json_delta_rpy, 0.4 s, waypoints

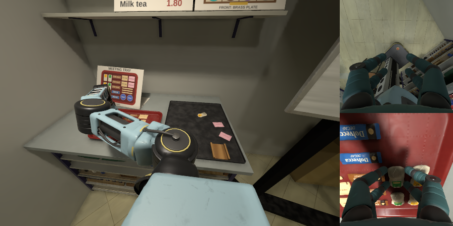R 482 -594 826, -1 0 -100, 100 -2 -1, 33, tips 19 -25 131, 19 24 131, -19 23 130, -19 -23 131. L 265 288 1070, 0 0 -100, 71 -70 0, 40, tips 19 28 131, 19 -28 131, -19 -28 131, -19 28 131. Base. Head -83 37. Camera 63 -87 1315, 9 -79 -60, -99 -12 0

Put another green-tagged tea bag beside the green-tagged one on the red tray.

{"right": {"position": {"x": 0.2, "y": -1.5, "z": -5.7}, "rotation": {"roll": -0.1, "pitch": -0.5, "yaw": 0.0}, "thumb": {"thumb_x": 0.0, "thumb_y": -1.0, "thumb_z": 0.0}, "index": {"index_x": 0.0, "index_y": 1.0, "index_z": 0.0}, "middle": {"middle_x": 0.0, "middle_y": 1.0, "middle_z": 0.0}, "ring": {"ring_x": 0.0, "ring_y": -1.0, "ring_z": 0.0}}, "left": {"position": {"x": 0.0, "y": 0.4, "z": -0.2}, "rotation": {"roll": 0.1, "pitch": 0.0, "yaw": 0.0}, "thumb": {"thumb_x": 0.0, "thumb_y": 0.2, "thumb_z": 0.0}, "index": {"index_x": 0.0, "index_y": -0.2, "index_z": 0.6}, "middle": {"middle_x": 0.0, "middle_y": -0.2, "middle_z": 0.6}, "ring": {"ring_x": 0.0, "ring_y": 0.2, "ring_z": 0.6}}, "base": {"forward": 0.0, "left": -0.1, "turn_left": 0.0}}
